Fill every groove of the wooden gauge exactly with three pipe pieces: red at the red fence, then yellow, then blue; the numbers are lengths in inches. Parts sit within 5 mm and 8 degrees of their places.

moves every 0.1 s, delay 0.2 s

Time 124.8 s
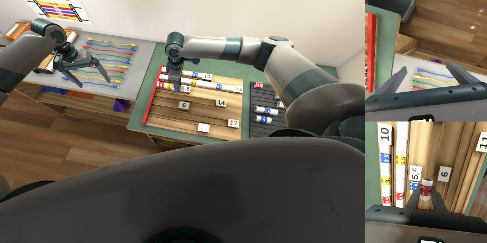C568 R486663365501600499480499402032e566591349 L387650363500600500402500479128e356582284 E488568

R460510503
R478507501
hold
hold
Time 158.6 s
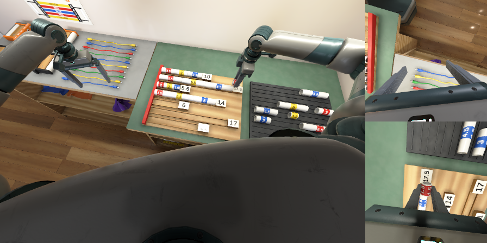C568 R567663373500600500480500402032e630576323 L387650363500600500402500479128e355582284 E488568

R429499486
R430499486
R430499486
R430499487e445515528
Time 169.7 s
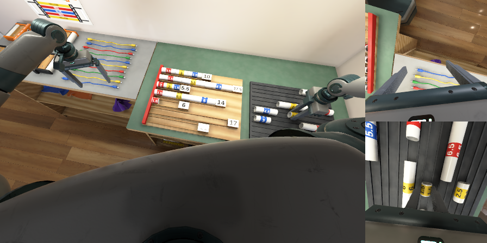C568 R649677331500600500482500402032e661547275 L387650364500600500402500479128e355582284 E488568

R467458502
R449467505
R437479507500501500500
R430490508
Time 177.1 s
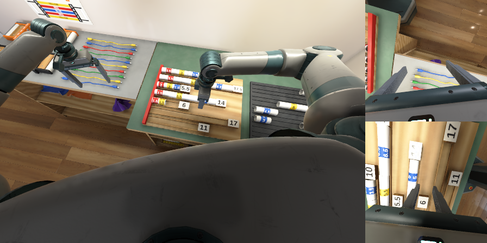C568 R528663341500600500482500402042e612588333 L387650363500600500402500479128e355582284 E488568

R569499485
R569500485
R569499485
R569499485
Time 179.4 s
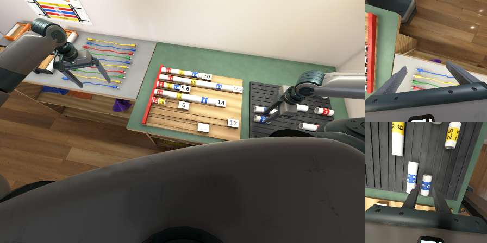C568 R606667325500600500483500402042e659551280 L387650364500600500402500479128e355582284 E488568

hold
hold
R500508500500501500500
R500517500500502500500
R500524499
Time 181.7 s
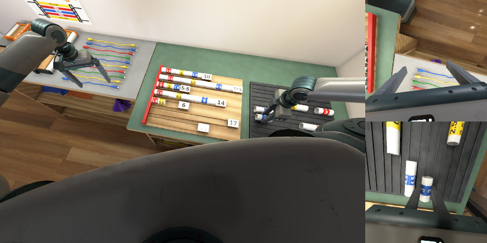C568 R604670326500600501481501402032e658554282 L387650364500600500402500479128e355582284 E488568

R435489512e478534547
R433495513e472536553
R432498513e467536556
R432499512
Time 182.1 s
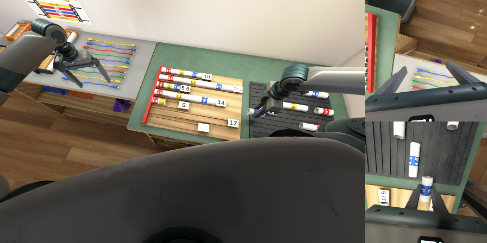C568 R586663329500600500481500402032e653563295 L387650364500600500402500479128e355582284 E488568

R432499511
R432499512
R432499512
R432499513
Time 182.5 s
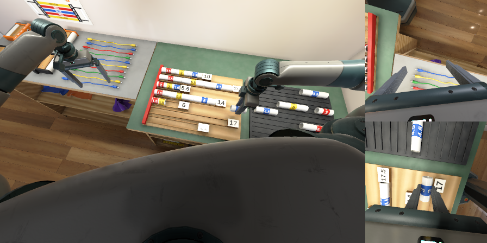C568 R564663334500600499481500402032e640575312 L387650363500600500402500479128e355582284 E488568

R432499512
R432499512
R432499512e437520541
R432498512
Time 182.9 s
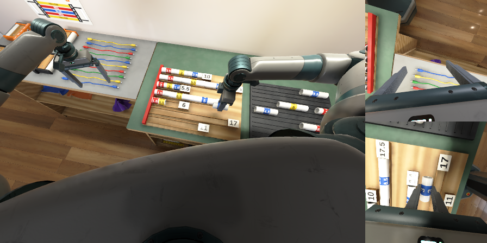C568 R541663338500600499481499402032e622585328 L387650363500600500402500479128e355582284 E488568

R432499512
R433499512
R433499513
R433500512
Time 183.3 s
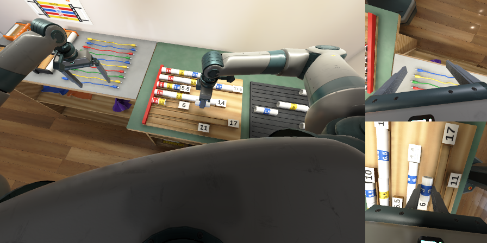C568 R519663342500600499481499402032e600590339 L387650363500600500402500479128e356582284 E488568

R434503512
R438506511
R450509509
R463509507
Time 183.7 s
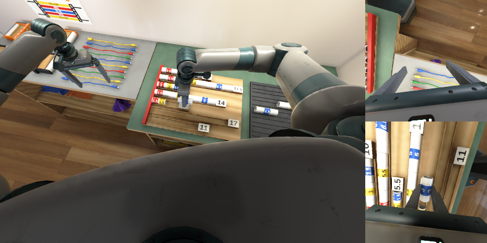C568 R497664347501600499481499402032e578594345 L387650363500600500402500479128e356582284 E488568

R480506503
R491503501501500501500
hold
hold
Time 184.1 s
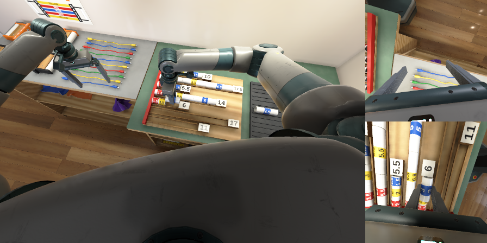C568 R485667349500600499481500402032e569596346 L387650363500600500402500479128e356582284 E488568

hold
hold
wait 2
R503499500
hold
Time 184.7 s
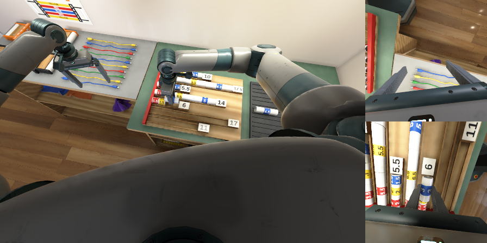C568 R484667349500600500481500402032e569596346 L387650363500600500402500479128e356582284 E488568

hold
hold
hold
R501504499
R501509500
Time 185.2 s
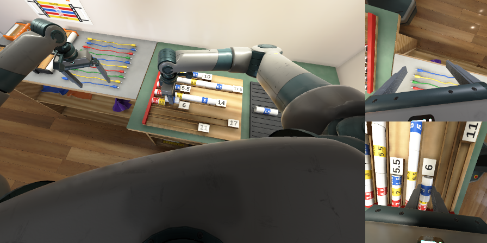C568 R485667349500600500481500402032e570596346 L387650363500600500402500479128e356582284 E488568

R500513500
R498513500
R498513499
R499514499
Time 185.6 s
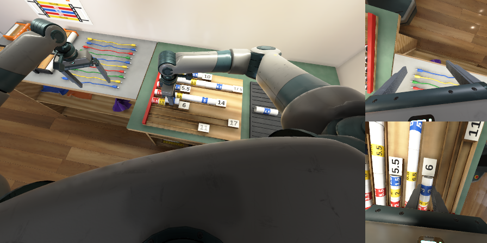C568 R484671350500600500481500402032e569598345 L387650363500600500402500479128e356582284 E488568

R500515499
R501514500
R501511500
R502507499500500500510
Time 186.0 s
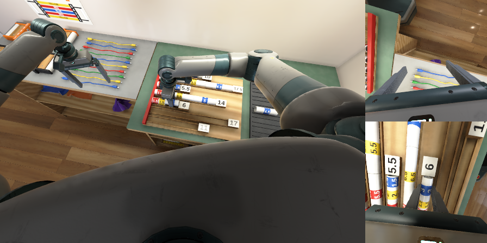C568 R484676350500600500481500402032e568600344 L387650363500600500402500479128e356582284 E488568

hold
R501501499
hold
hold
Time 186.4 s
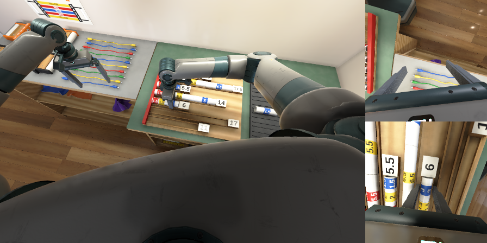C568 R484678350500600500481500402042e568601343 L387650363500600500402500479128e356582284 E488568

hold
R501487499e500491505
R504475499
R515462497
R530459493
R547467490500499500500
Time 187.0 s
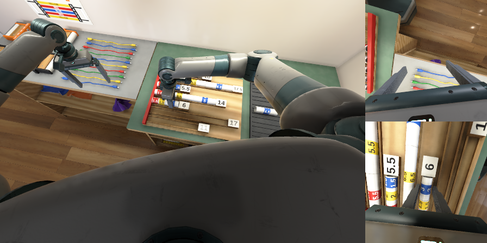C568 R484673350500600500481500402042e570598345 L387650363500600500402500479128e356582284 E488568

R560478488500498500500
R567490487
R569496486
R569499486
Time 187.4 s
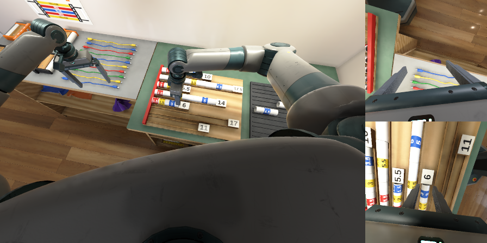C568 R499663347500600501482501402042e587593344 L387650363500600500402500479128e356582284 E488568

R569499486
R569499485
R570499485e563479468
R569499485
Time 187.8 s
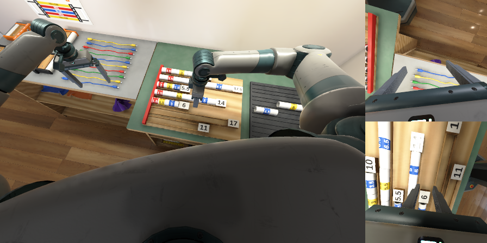C568 R522663343500600501482500402042e609589335 L387650363500600500402500479128e356582284 E488568

R570500485
R569499485
R569499486
R568499486
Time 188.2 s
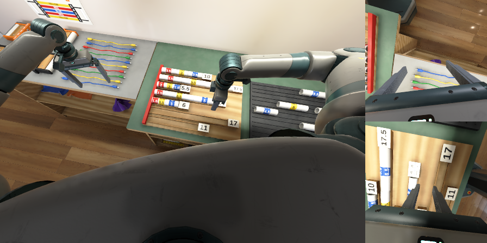C568 R544663338500600500482500402042e630581322 L387650363500600500402500479128e355582284 E488568

R569499486
R568499486
R569499486
R568499485
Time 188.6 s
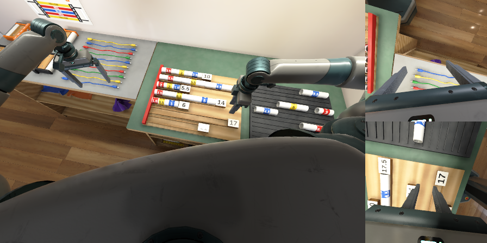C568 R567663334500600500482500402042e646570305 L387650363500600500402500479128e355582284 E488568

R569499485
R568499485
R568499486
R568499486
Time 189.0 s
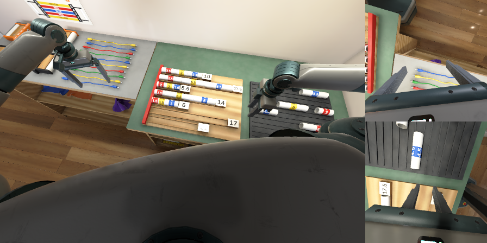C568 R590663329500600500482500402042e657557287 L387650363500600500402500479128e355582284 E488568

R569498486
R569498486
R569498486e506472465
R568499486e504476469
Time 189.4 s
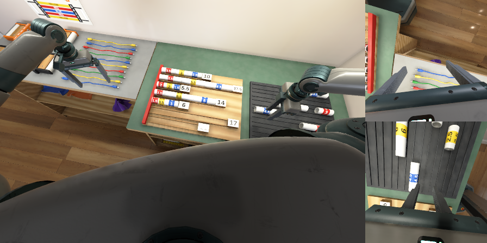C568 R613663325500600500482500402042e661545273 L387650364500600500402500479128e355582284 E488568

R568498486e502479473
R568498485e501481477
R568499485e500483481
R568499486e500488484
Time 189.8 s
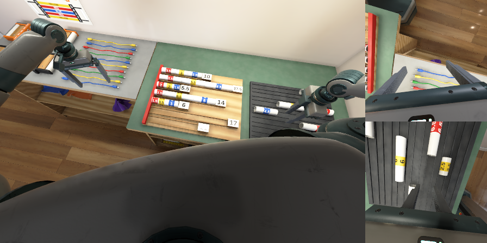C568 R635663321500600500482500402042e662536263 L387649364500600500402500479128e355582284 E488568

R568500486
R567502486
R564506486
R553508488
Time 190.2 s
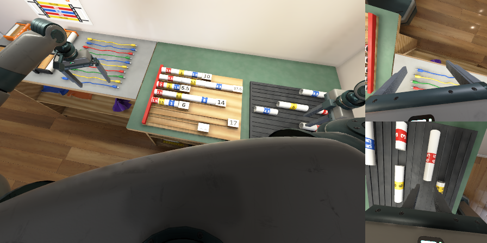C568 R658663317499600500482500402042e662533258 L387649364500600500402500479128e355582285 E488568

R539509492
R522506495
R510503497
hold
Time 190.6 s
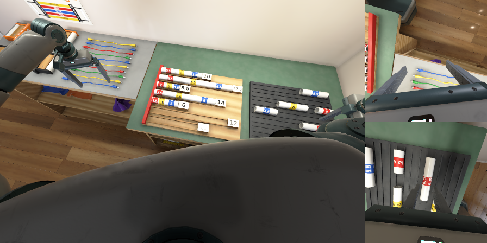C568 R675666313499600500482500402042e662534259 L386649364500600500402500479128e355582285 E488568

R500499499500500499500
hold
hold
hold
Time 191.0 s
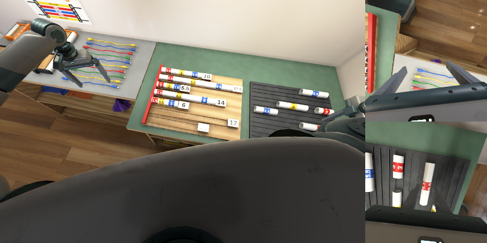C568 R676666313500600500482500402042e662534259 L386649364500600500402500479128e355582285 E488568

hold
hold
R498498498
hold
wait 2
